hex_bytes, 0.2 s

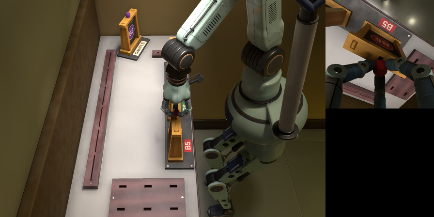R 39 878 757, 0 100 0, 0 0 -100, 17, tips 0 -17 146, 15 9 146, -13 8 146. Base. Camera 1095, 0 75 66, 100 1 0

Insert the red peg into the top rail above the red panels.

7FE801820800800800FBE8007E981581A80880A7DE80C815800800800
